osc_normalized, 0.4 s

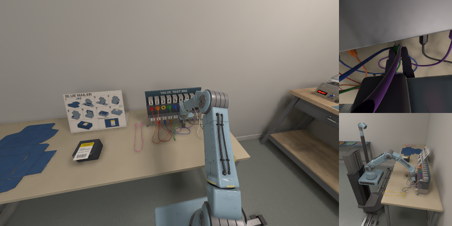R 697 -50 45, 27 0 -96, 0 -100 0, 11. Base. Camera 25 170 671, 78 -14 -61, -17 -99 0

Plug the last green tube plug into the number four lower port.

[0.112, 0.002, 0.001, 0.000, 0.000, 0.000, 1.00, 0.000, 0.000, 0.000]
